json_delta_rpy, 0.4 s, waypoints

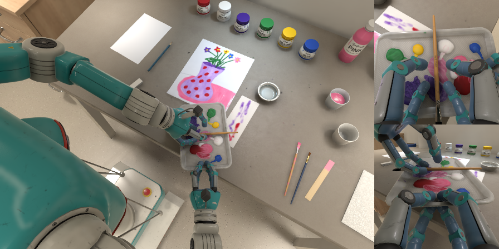R 300 -284 56, 86 50 -10, 29 -66 -70, 5, tips 0 -12 122, 10 0 123, 0 7 123, -6 0 123. L 371 -224 87, 32 -56 -77, -33 -82 46, 37, tips 0 27 123, 26 0 123, 0 -24 123, -24 0 123. Camera 127 -353 781, 33 22 -92, 51 -86 -3

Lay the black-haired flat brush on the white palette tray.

{"right": {"position": {"x": 0.1, "y": 0.0, "z": 0.0}, "rotation": {"roll": 0.0, "pitch": -0.1, "yaw": 0.0}, "grip": 0.00, "thumb": {"thumb_x": 0.0, "thumb_y": 5.2, "thumb_z": -2.9}, "index": {"index_x": -18.0, "index_y": 4.0, "index_z": -11.0}, "middle": {"middle_x": -1.0, "middle_y": -19.0, "middle_z": -12.0}, "ring": {"ring_x": 21.0, "ring_y": 4.0, "ring_z": -13.5}}, "left": {"position": {"x": -1.8, "y": 2.2, "z": 20.5}, "thumb": {"thumb_x": 0.0, "thumb_y": -0.5, "thumb_z": 0.0}, "index": {"index_x": 0.2, "index_y": 0.0, "index_z": 0.0}, "middle": {"middle_x": 0.0, "middle_y": -0.9, "middle_z": -0.1}, "ring": {"ring_x": -1.0, "ring_y": 0.0, "ring_z": -0.1}}}
